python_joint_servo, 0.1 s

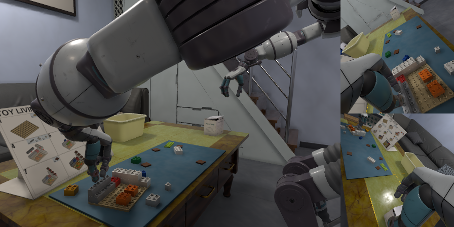R joints 80 97 -68 119 106 -34 -36, 543 -458 276, 0 0 -100, 70 71 0, 50, tips 22 23 153, 30 93 155, 6 93 154. L joints 57 65 -40 86 106 -59 -78, 630 464 82, 0 -1 -100, -29 96 -1, 1, tips 22 -42 153, 24 -73 154, 8 -54 92. Torso joints 288. Camera 105 865 369, 55 -82 -16, -83 -56 1
right.servo_j([1.403, 1.689, -1.185, 2.071, 1.842, -0.598, -0.629])
right.gripper.move(0.050)
right.move_thumb(0.022, 0.023, 0.153)
right.move_index(0.030, 0.093, 0.155)
right.move_middle(0.006, 0.093, 0.154)
left.servo_j([0.989, 1.142, -0.697, 1.495, 1.851, -1.025, -1.355])
left.gripper.move(0.001)
left.move_thumb(0.022, -0.042, 0.153)
left.move_index(0.024, -0.073, 0.154)
left.move_middle(0.008, -0.054, 0.092)
torso.move(0.288)

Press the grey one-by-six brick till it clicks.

left.servo_j([0.987, 1.135, -0.698, 1.487, 1.849, -1.023, -1.360])
left.gripper.move(0.003)
left.move_thumb(0.022, -0.041, 0.153)
left.move_index(0.024, -0.075, 0.155)
